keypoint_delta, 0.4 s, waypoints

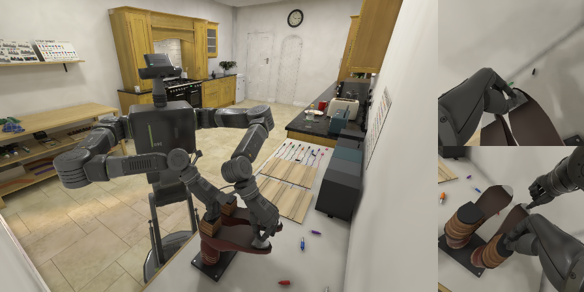R -29 513 531, 1 100 0, 92 -1 -40, 0, tips 11 44 125, 22 49 124, 1 54 128, -12 51 122, -27 53 110. L 125 517 428, -1 100 0, -81 -1 58, 0, tips 15 -40 124, 17 -51 125, 7 -44 68, -10 -41 61, -21 -40 55. Base. Camera 778, 0 44 90, 100 0 0

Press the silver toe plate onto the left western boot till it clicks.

R500512500494500503502500500t502499501i500501500m500501501r500501500l500500500 L500500500t501497499i501503499m500500500r500500500l500500500 B500500500
